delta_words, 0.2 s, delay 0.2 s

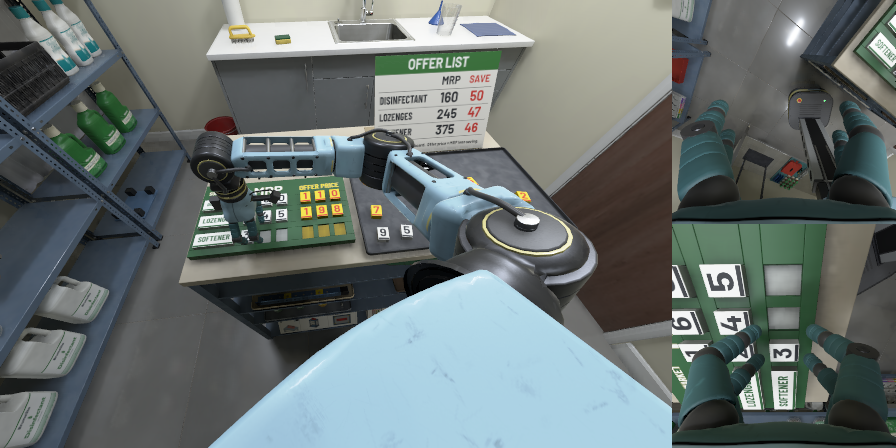R -209 470 319, 0 100 0, 12 0 -99, 46, tips 19 -31 131, 19 31 131, -19 31 131, -19 -31 131. L -478 251 73, 0 100 0, 77 0 64, 112, tips 19 66 131, 19 -66 131, -19 -66 131, -19 66 131. Base. Head -40 54. Camera 528, 0 81 58, 100 0 0

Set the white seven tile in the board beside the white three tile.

R right 84 up 17 away 6 ccw 1 open 1t500500500i500500500m500500500 L right 0 tipaway 0 B500500500
